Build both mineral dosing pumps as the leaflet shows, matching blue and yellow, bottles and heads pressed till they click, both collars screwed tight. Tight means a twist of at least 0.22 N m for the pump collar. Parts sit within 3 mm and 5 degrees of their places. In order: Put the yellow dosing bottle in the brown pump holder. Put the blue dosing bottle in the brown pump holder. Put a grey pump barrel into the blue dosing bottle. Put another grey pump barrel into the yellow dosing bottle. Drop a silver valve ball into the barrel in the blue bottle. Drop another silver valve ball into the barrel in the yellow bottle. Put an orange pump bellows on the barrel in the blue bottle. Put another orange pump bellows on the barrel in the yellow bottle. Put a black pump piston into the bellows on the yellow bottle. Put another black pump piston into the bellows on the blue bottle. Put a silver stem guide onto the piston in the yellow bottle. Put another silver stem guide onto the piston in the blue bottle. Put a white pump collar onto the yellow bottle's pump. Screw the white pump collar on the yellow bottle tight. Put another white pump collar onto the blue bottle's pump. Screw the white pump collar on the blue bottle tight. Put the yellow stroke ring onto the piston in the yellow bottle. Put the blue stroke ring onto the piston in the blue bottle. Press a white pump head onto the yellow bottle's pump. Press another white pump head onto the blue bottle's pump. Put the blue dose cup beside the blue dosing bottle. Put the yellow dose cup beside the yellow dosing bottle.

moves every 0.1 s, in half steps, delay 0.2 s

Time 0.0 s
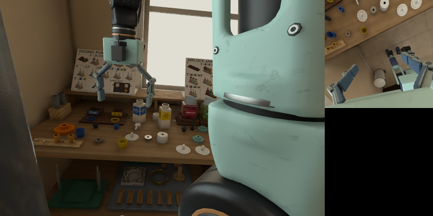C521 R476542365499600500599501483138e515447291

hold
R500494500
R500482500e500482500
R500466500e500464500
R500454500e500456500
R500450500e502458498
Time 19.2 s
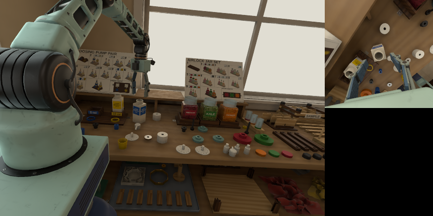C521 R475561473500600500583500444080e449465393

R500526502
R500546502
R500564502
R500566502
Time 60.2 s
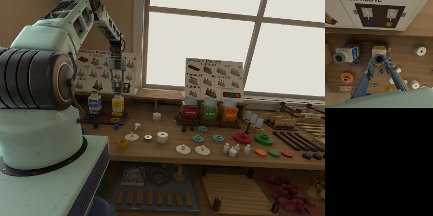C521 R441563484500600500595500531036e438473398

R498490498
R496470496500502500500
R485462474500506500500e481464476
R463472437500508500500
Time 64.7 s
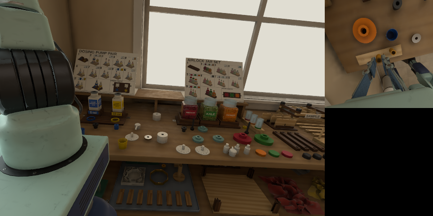C521 R395583404500600500600500501021e414443358

R516452609
R517456611
R517456611
R517456611
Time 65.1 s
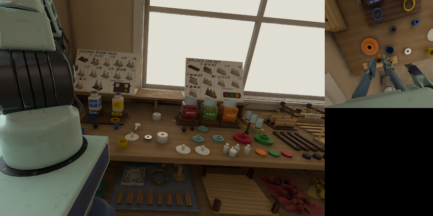C521 R398569424500600499600500501021e417443359

R518458609
R518458609
R517462611
R517468615
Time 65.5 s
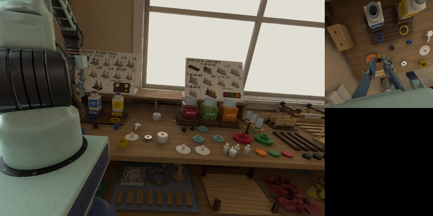C521 R401559449500600499600500501021e418450371

R515482612502502500500
R516494607
R513506580
R507514547
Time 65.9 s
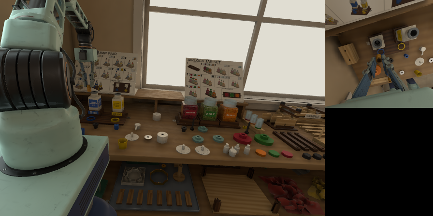C521 R404553473500600499600500501021e419464387

R502508520
hold
hold
hold
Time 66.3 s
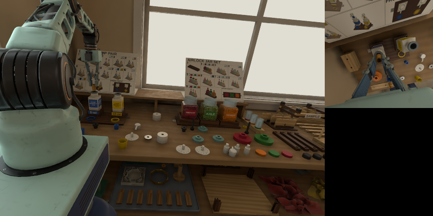C521 R406554482500600500600500501021e422477397

R500502500
R500504500
R500506500
R498508500
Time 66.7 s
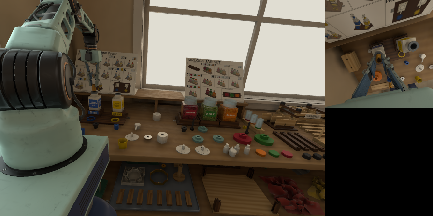C521 R406554482500600500600500501021e422477397

R498508500
R500508500
R500510500
R500510500
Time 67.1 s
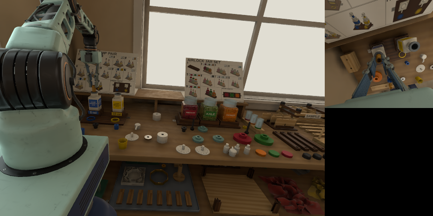C521 R406556482500600500600500500021e422477397

R500510500
R500510500
R500510500
R500508500
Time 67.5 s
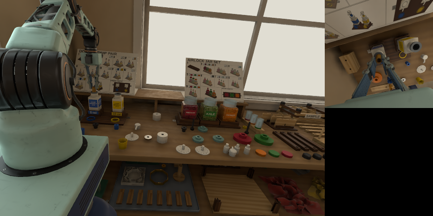C521 R406558482500600500600500500021e421478397

R500510500
R500510500
R500510500
R500510500
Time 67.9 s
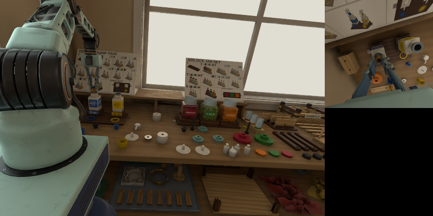C521 R406561482500600500600500500021e421478397

R500508500
hold
hold
hold
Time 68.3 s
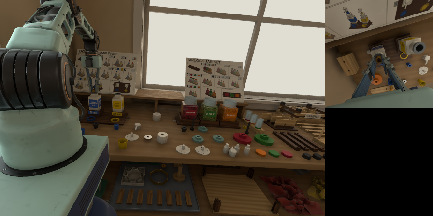C521 R406562482500600500600500500021e421479397

R500500500500500500519
hold
hold
hold
hold
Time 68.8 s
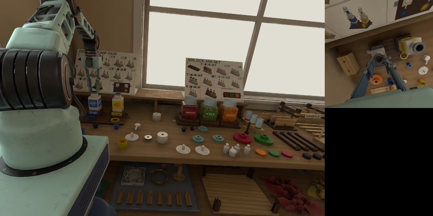C521 R406562482500600500600500500037e421479397

hold
R500488500
R500470496
R501466474
R501480436e484422446
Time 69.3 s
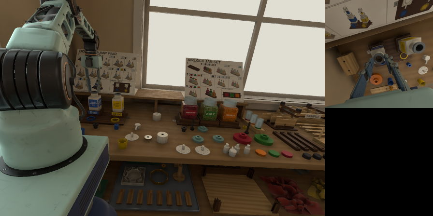C521 R406561482500600500600500501040e421478397

R501500403
R503520386
R506534382
R506540382
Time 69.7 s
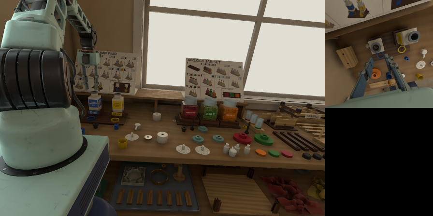C521 R406558470499600500600501500040e419463387

R504542382
R502542381
R502542381
R504542382498498500500
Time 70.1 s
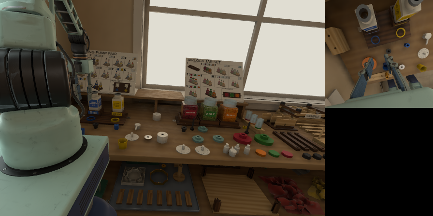C521 R407566444500600501600500500040e420449371

R503542384
R503542388
R503542406
R501540440
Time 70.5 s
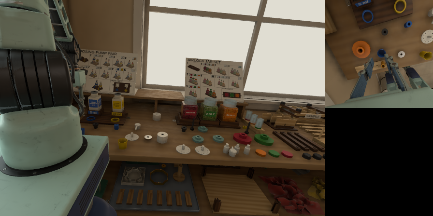C521 R408575418500600501600500501040e422441360

R501532470
R501516492
R500504498
hold
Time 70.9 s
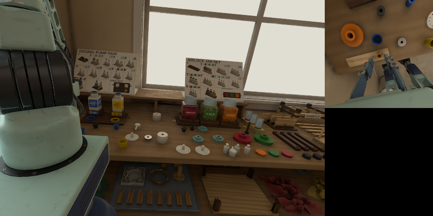C521 R409584404500600501600500501040e421440357

hold
R500510502
R502520502
R502532502
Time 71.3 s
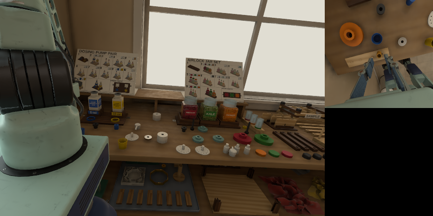C521 R409585403500600500600500501040e421441358

R500538500
R500534500
R500524500500500500500
R500512500
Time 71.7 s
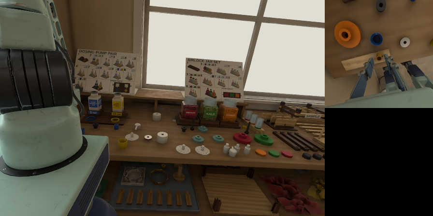C521 R409592404500600500600500501040e419444363

hold
hold
R500498500500500500460
hold
R500500500
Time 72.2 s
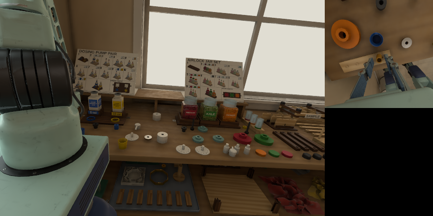C521 R409594404500600500600500501040e418446366

hold
hold
hold
R500498500
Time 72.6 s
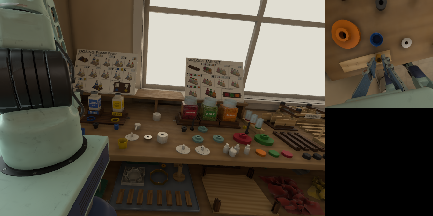C521 R409594404500600500600500501021e418446366

R500480500
R502458502
R506428517
R514410536
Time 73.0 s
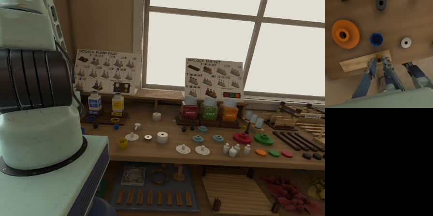C521 R409592404500600500600500501020e418445364

R527420566
R539440593e512504516
R544454608
R544458608
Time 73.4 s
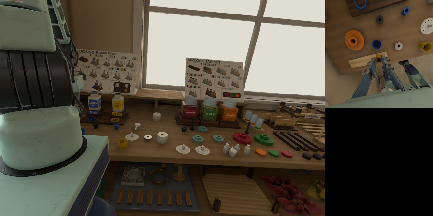C521 R412575411500600500600500501020e424439356

R546458606
R546456608
R546456608
R544458608
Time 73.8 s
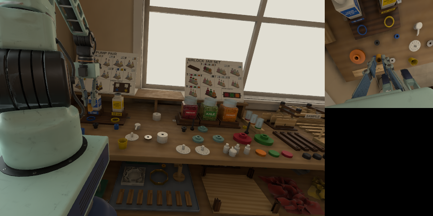C521 R421565435500600499600500501020e426443366

R544464608
R544468608
R544480608
R541494601
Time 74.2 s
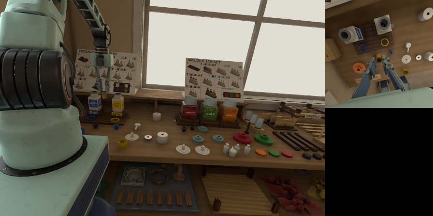C521 R431556459500600499600500501020e430452379

R531506576
R521512549
R507508523
hold
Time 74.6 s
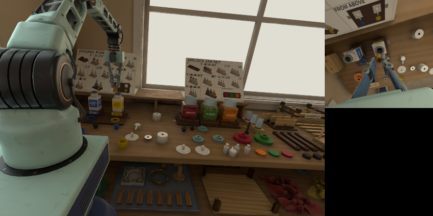C521 R440553480500600499600500501020e435468394

hold
hold
hold
R502502500
